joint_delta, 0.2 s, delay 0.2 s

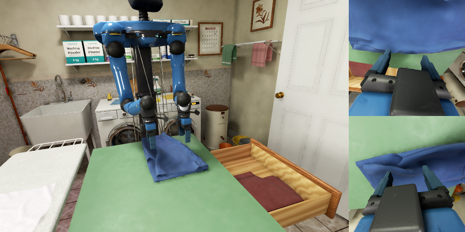R joints -11 12 99 0 -110 105, 495 -135 258, 0 0 -100, -100 7 0, 83. L joints -20 17 91 0 -108 -74, 508 58 257, -1 0 -100, -100 7 1, 84. Torso joints 750. Base. Camera 1342 -330 697, -88 35 -32, 38 92 -4

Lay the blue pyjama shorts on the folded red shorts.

R497486456500557503491 L496491452501561499490 B500500500
